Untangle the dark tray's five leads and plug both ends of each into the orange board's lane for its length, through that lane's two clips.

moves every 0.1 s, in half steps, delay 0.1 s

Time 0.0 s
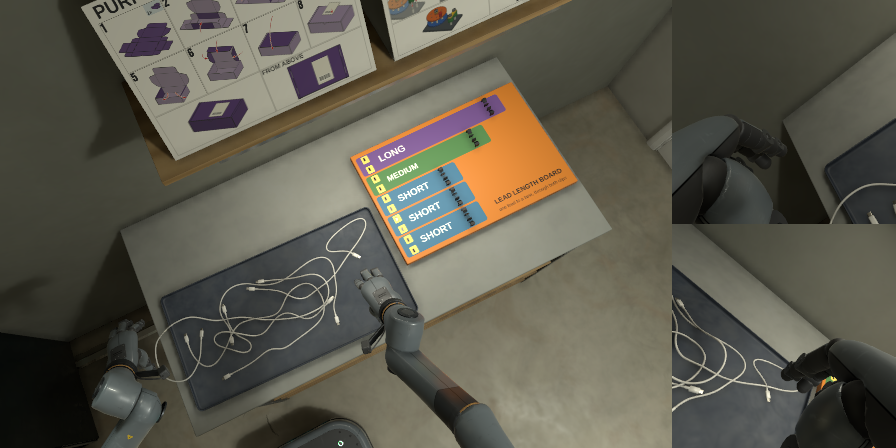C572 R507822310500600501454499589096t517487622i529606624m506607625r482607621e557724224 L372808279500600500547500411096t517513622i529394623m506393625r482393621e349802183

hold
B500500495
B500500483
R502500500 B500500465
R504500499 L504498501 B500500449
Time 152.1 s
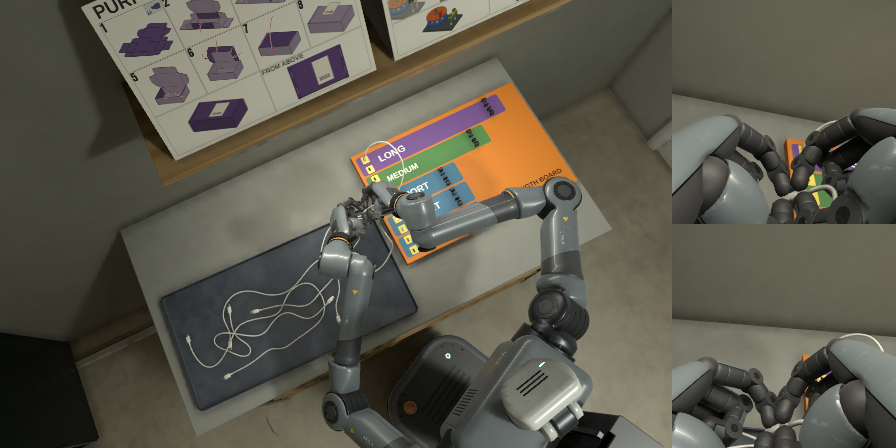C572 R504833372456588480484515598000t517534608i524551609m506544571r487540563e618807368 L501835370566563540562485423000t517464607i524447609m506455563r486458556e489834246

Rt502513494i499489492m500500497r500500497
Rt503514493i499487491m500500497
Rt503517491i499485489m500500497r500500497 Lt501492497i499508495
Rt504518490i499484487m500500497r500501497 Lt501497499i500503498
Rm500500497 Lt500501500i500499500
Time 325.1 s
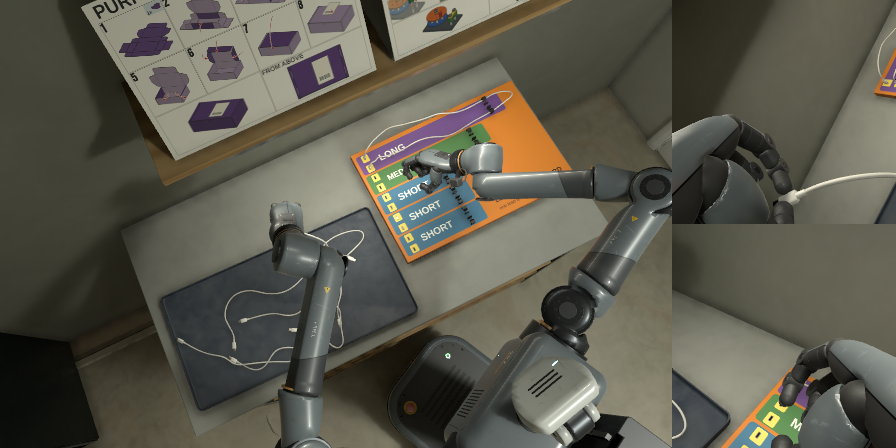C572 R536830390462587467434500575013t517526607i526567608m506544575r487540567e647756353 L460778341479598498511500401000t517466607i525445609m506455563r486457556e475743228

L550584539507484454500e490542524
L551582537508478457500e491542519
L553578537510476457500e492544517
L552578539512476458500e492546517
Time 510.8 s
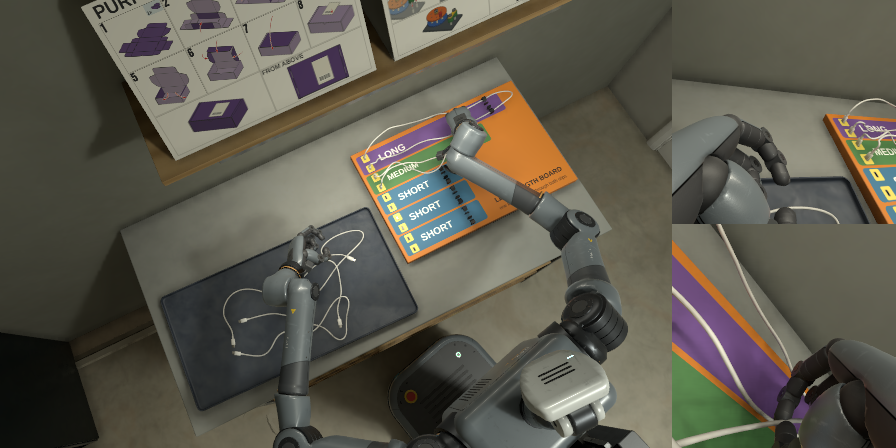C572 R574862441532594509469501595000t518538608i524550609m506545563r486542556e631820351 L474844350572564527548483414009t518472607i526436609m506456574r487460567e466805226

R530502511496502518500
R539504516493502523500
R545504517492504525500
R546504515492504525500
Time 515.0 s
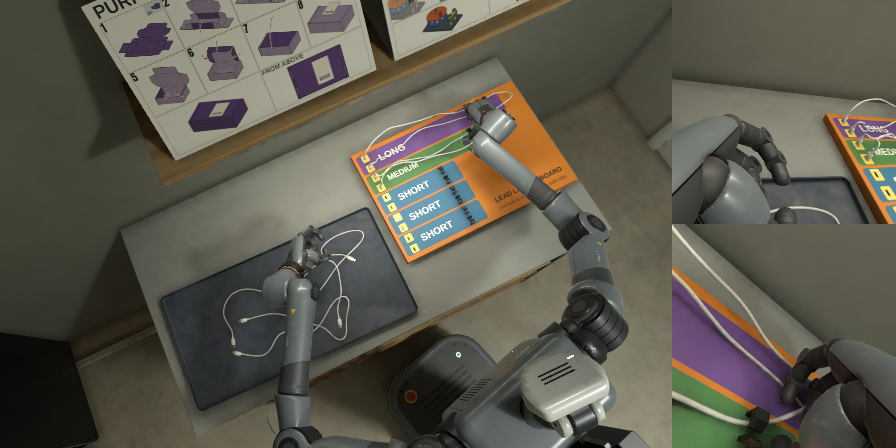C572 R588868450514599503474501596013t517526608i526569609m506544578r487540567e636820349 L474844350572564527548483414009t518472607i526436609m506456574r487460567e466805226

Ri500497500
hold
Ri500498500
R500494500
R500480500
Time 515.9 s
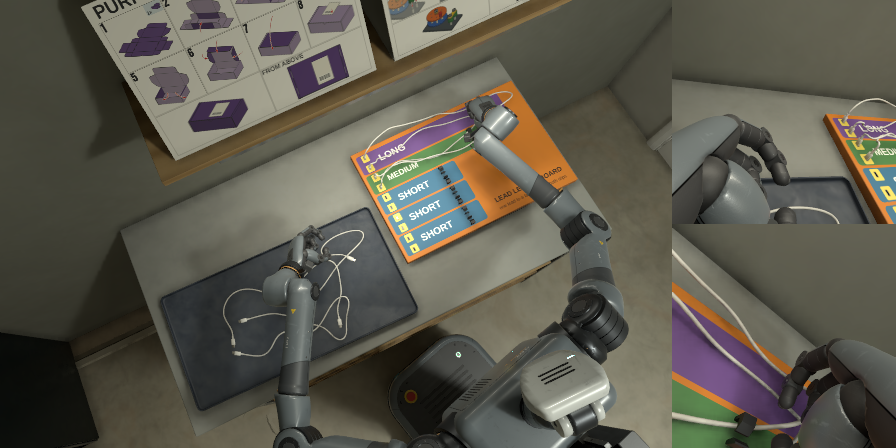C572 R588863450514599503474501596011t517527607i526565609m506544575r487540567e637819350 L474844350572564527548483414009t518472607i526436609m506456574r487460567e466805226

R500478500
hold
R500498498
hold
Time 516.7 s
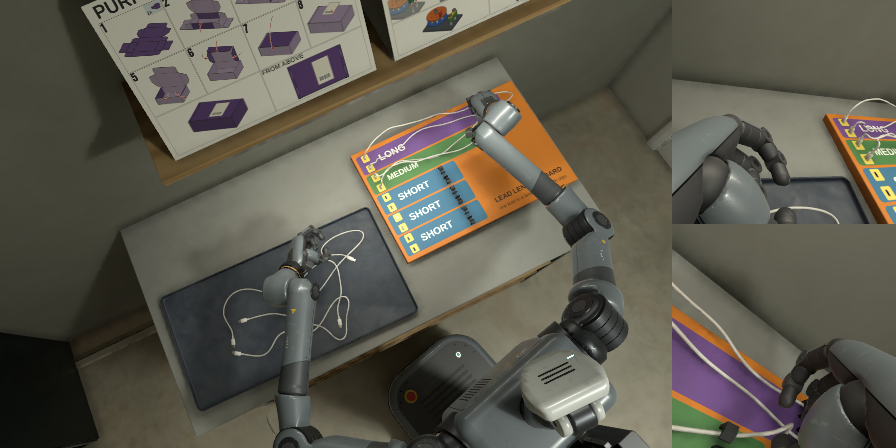C572 R587855450514599503474501596011t517527607i526566609m506544575r487540567e638817351 L474844350572564527548483414009t518472607i526436609m506456574r487460567e466805226

R520454492499494504500t501504499i500496498m500500498r500501498e531482501
R543458485496484507500t500499500i500499500m500500499r500501500
R560464479496476509500t500501500i500498500r500500499
R567468477495474511500t500503499i500496499m500500497r500500498
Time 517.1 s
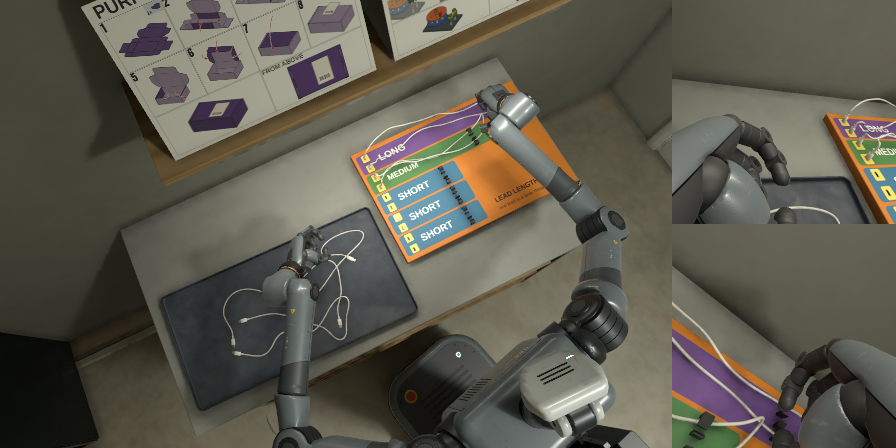C572 R594845448509600502466501594008t518529607i525563608m506544574r487541566e645813351 L474844350572564527548483414009t518472607i526436609m506456574r487460567e466805226

R567470477493476513500t500499500i500500501m500500501r500500501
R556472480495478511500t500502500i500498500m500500501r500500501
R543480485496482507500t499499501i500502501
R525490491t500500501m500500501
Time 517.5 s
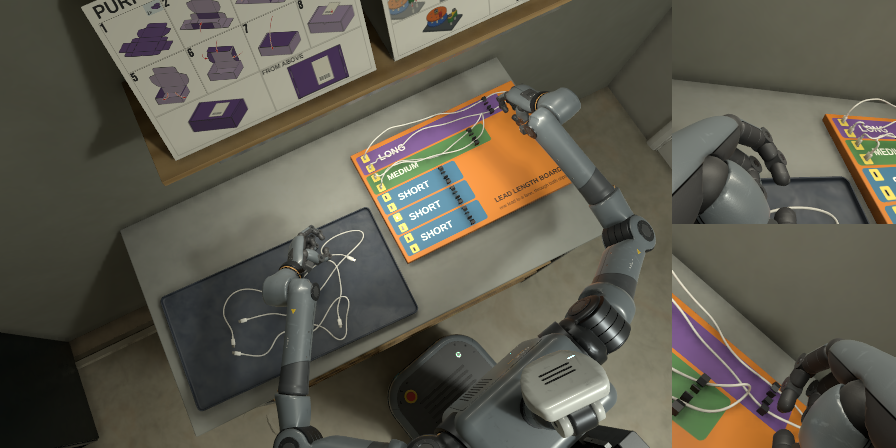C572 R607839443501600501450500586005t518530607i525561609m506544574r487540566e658810345 L474844350572564527548483414009t518472607i526436609m506456574r487460567e466805226

R509496498498498501500
R500498500
hold
R498504500
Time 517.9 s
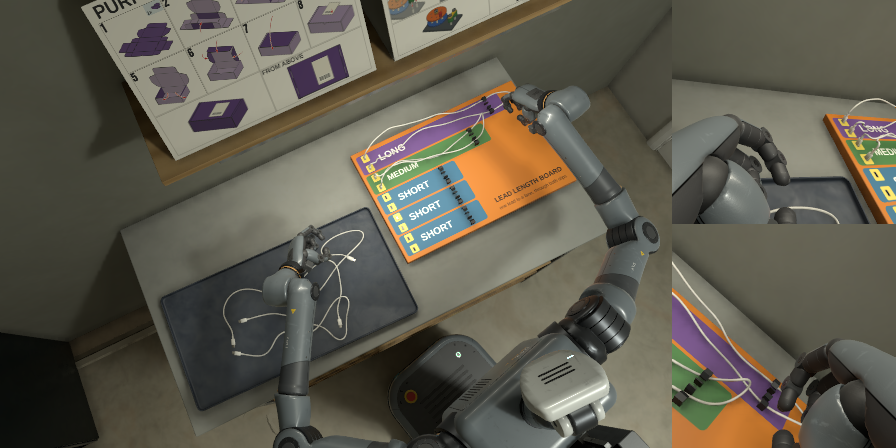C572 R608838442499600499447500585006t517530608i525562609m506544575r487540566e660809344 L474844350572564527548483414009t518472607i526436609m506456574r487460567e466805226

R485518503500496500500
R470534505500490500500
R455550510500486500500
R446562512500484500500
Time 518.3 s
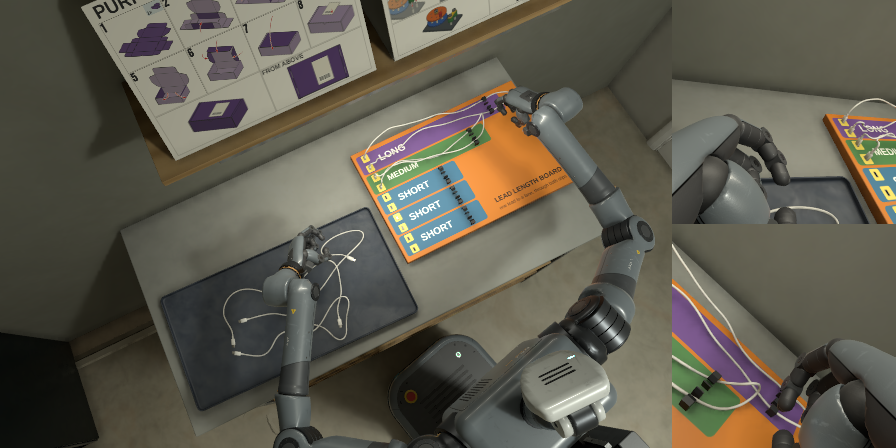C572 R604843443500600499443501582006t517530608i525562609m506544575r487540566e658811345 L474844350572564527548483414009t518472607i526436609m506456574r487460567e466805226

R450564511500486500500
R460560511502490500500
R475550510
R488538509
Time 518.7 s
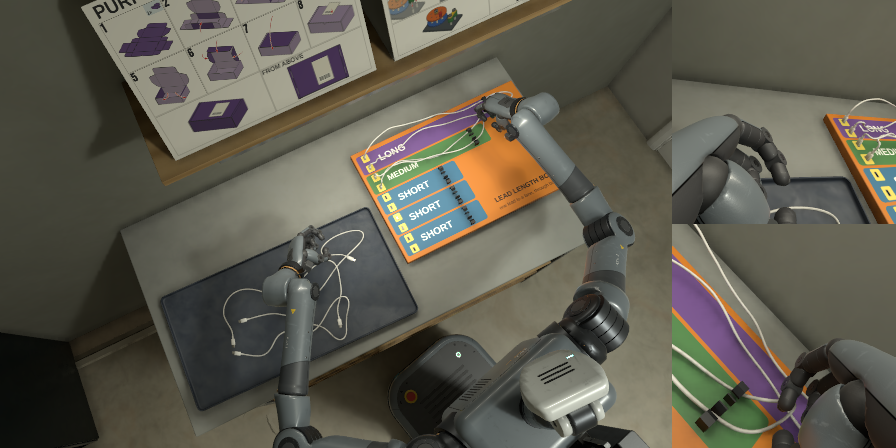C572 R594857446500600499436501577006t518530608i525562609m506544575r487540566e649815348 L474844350572564527548483414009t518472607i526436609m506456574r487460567e466805226

R495520505
hold
hold
hold
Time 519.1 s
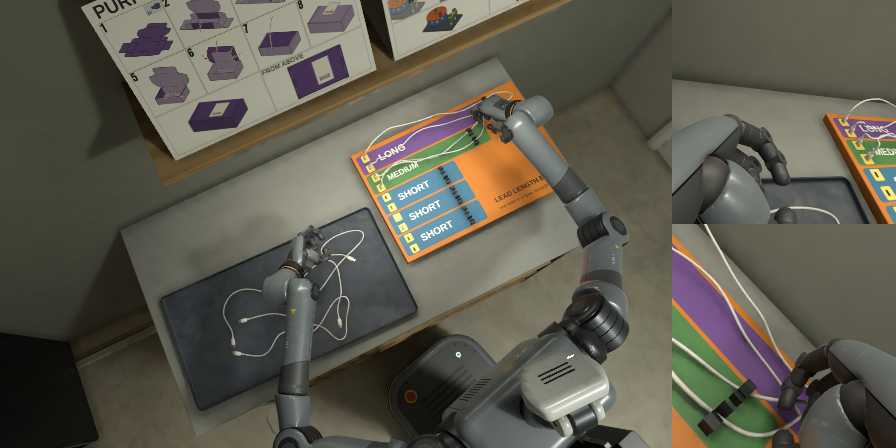C572 R593861447500600499436500577006t518530608i525562609m506544575r487540566e646816348 L474844350572564527548483414009t518472607i526436609m506456574r487460567e466805226

hold
R495518495
R490534491
R494538492
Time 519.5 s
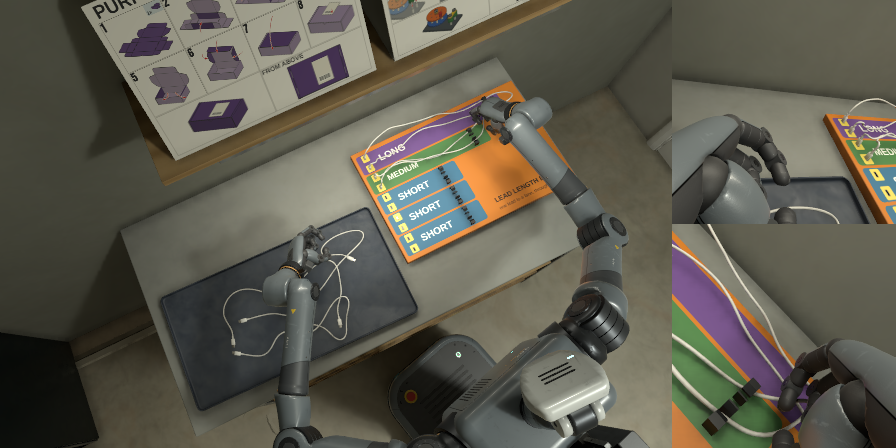C572 R592863446500600499436500577006t518530608i525562609m506544575r487540566e646817348 L474844350572564527548483414009t518472607i526436609m506456574r487460567e466805226

R497530497
R500518498
Ri500501500
hold
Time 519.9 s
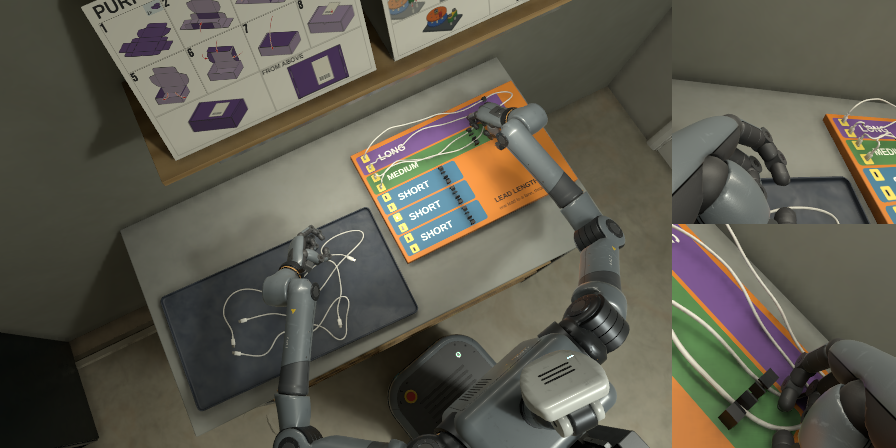C572 R592868445499600500436500577006t518530608i525562609m506544575r487540566e645819347 L474844350572564527548483414009t518472607i526436609m506456574r487460567e466805226

hold
Rt500503500i500498500
Rt500505500i500496500
hold
Ri500495500
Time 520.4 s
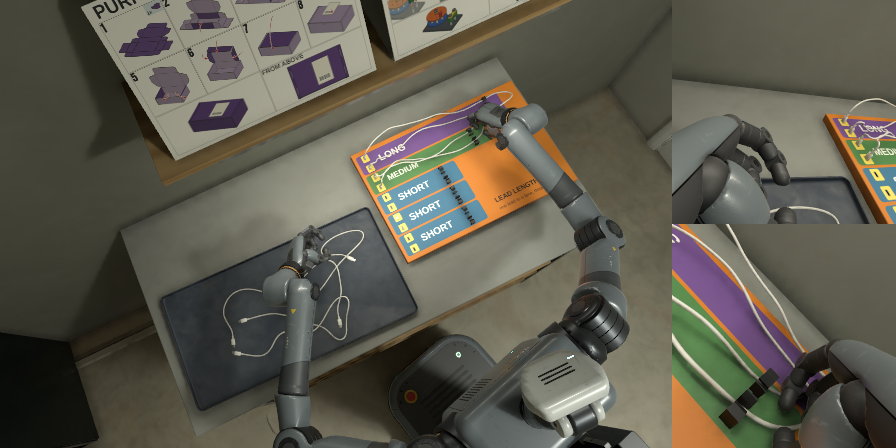C572 R592868445499600500436500577004t518532608i525562609m506544575r487540566e645819347 L474844350572564527548483414009t518472607i526436609m506456574r487460567e466805226

Rt500502500i500495500
Ri500495500
Rt500503500i500495500
Rt500503500i500494500
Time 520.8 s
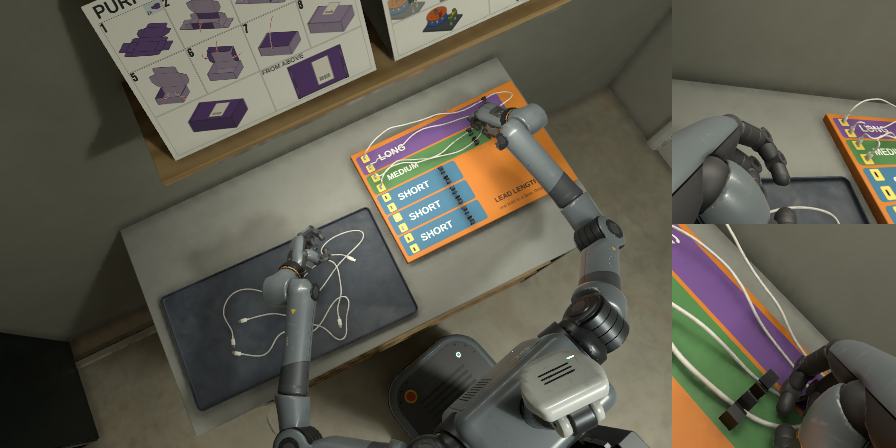C572 R592868445499600500436500577000t518535608i525558610m506544575r487540566e645819347 L474844350572564527548483414009t518472607i526436609m506456574r487460567e466805226

Rt500504500i500494499
Rt500504500i500494499
Rt500504499i500494498
Rt500504499i500499499
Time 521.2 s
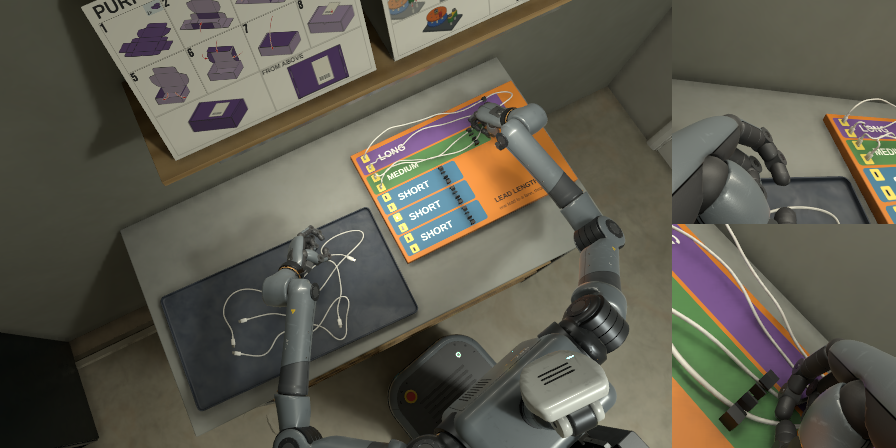C572 R591868445499600500436500577000t518539608i525554610m506544575r487540566e645819347 L474844350572564527548483414009t518472607i526436609m506456574r487460567e466805226

Rt500505499
hold
hold
Rt500501498i500496498
R500502502t500504497i499494497m500500498r500500498
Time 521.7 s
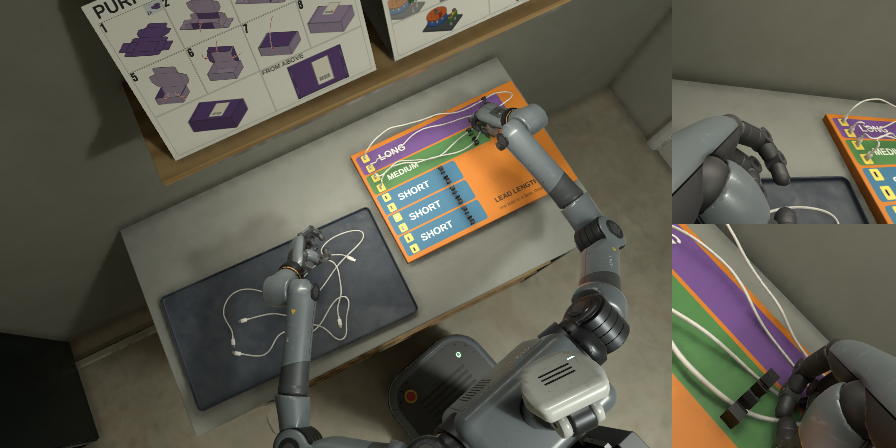C572 R592868445499600500436500577000t518541608i525555610m506544575r487540566e645819347 L474844350572564527548483414009t518472607i526436609m506456574r487460567e466805226

Rt500506496i499491495m500500497r500500497
hold
Rm500500497r500500497
Rm500500497r500500497
Rm500500497
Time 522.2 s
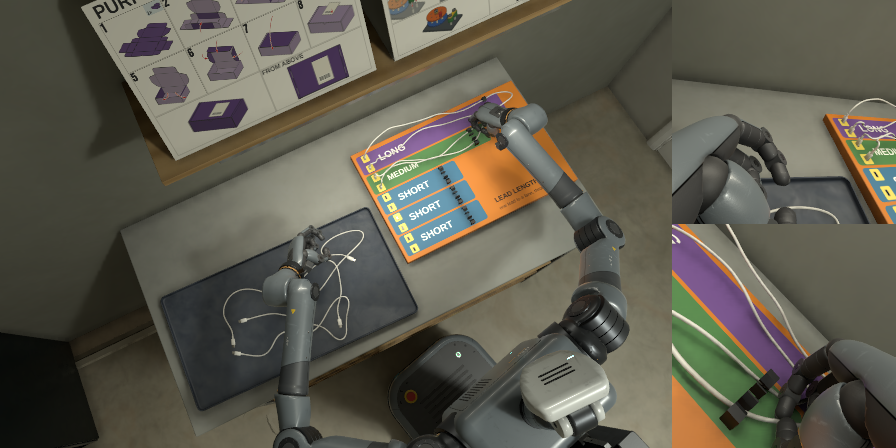C572 R592868445499600500436500577000t518541608i525554609m506544572r487540563e645819347 L474844350572564527548483414009t518472607i526436609m506456574r487460567e466805226

Rm500500497r500500497
R500500500m500500497
R500498500m500500497r500501497
R502496500498502500500m500500497
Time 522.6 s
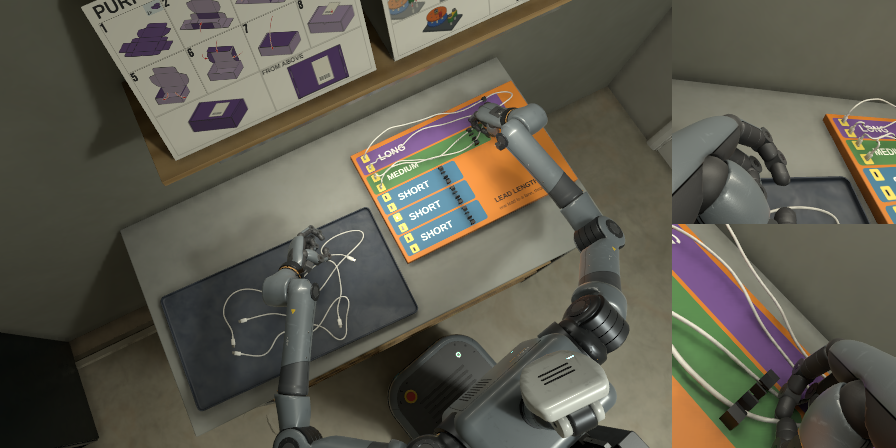C572 R591868445499600500436500577000t518541608i525554609m506544568r487541560e645819347 L474844350572564527548483414009t518472607i526436609m506456574r487460567e466805226

Rm500500497r500501498
R500498500500500500500r500501499
Rm500501498r500501499
Rr500501499
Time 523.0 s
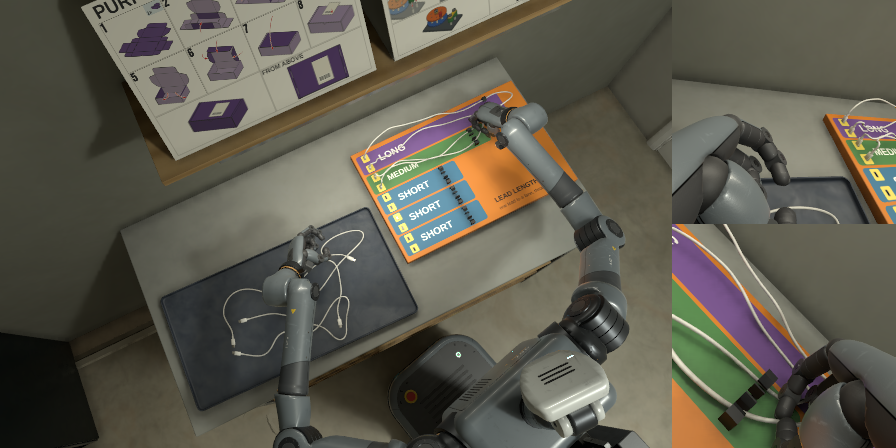C572 R592868445500600499437501577000t518541608i525554609m506544564r487542557e645819347 L474844350572564527548483414009t518472607i526436609m506456574r487460567e466805226

R500500500500502500500
R505500497500510500500
R508498494500522500500
R510498492500532500500
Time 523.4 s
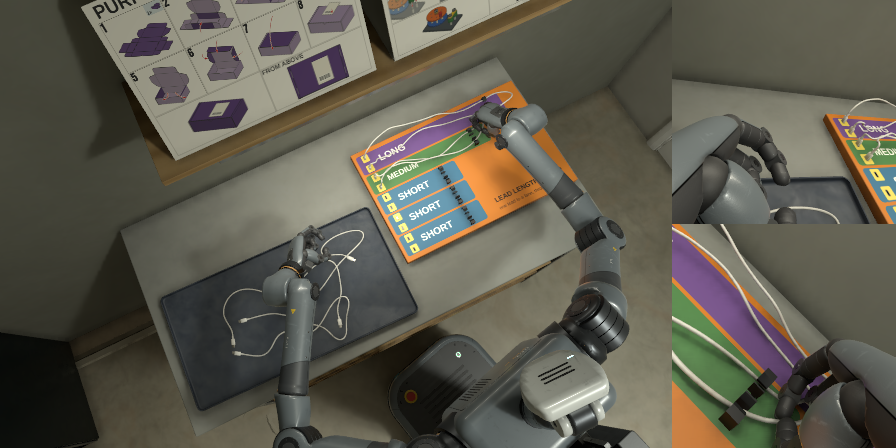C572 R592868445500600499441501581000t518541608i525554609m506545563r486543556e646819346 L474844350572564527548483414009t518472607i526436609m506456574r487460567e466805226

R515498489500538500500
R515498489500542500500
R513500489500542500500
R511500488500542498500
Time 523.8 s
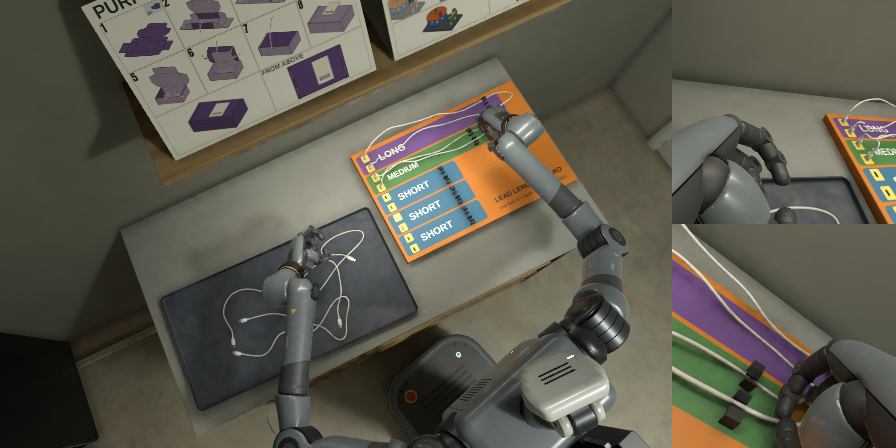C572 R595867443499600499467501594000t518541608i525554609m506545563r486543556e648823342 L474844350572564527548483414009t518472607i526436609m506456574r487460567e466805226

R509500490499542498500
R509500490498542500500
R506502491500538500500
R506502493500530498500
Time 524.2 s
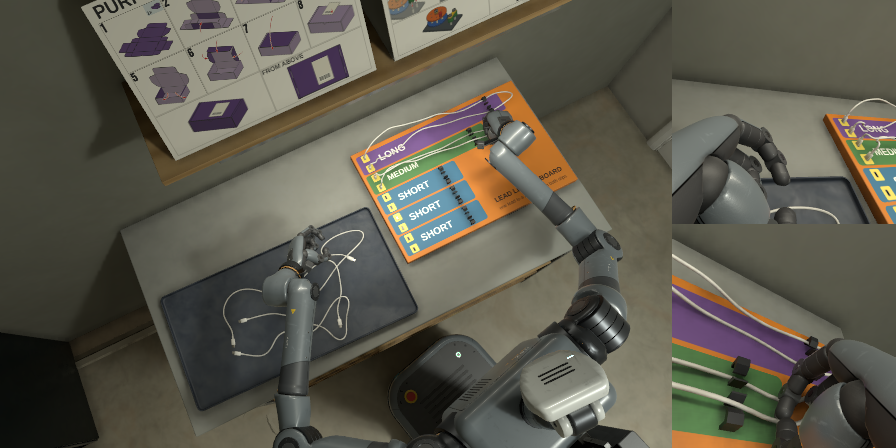C572 R597867440499600498498502600000t518541608i525554609m506545563r486543556e646827340 L474844350572564527548483414009t518472607i526436609m506456574r487460567e466805226

R503502495500522500500
R503500497500512500500
R502500499
hold
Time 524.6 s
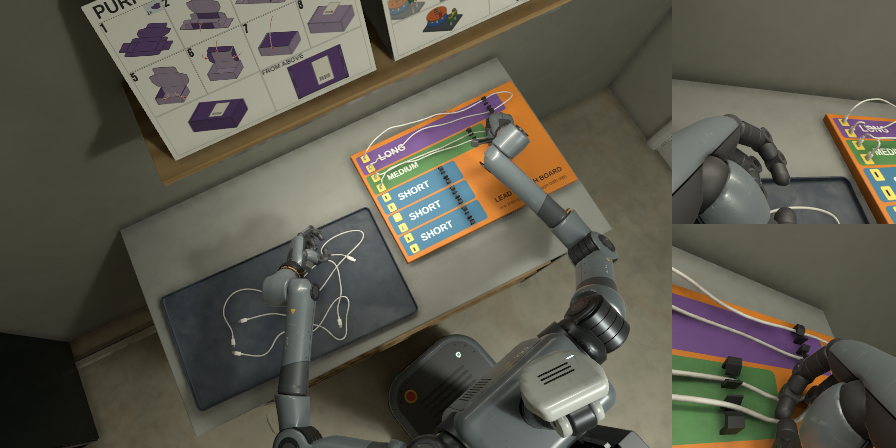C572 R598868439500600499511501599000t518541608i525554609m506545563r486543556e644829339 L474844350572564527548483414009t518472607i526436609m506456574r487460567e466805226

hold
R497500503499492496500
R490500506500482492500
R484500508500474490500
R481502510501470488500
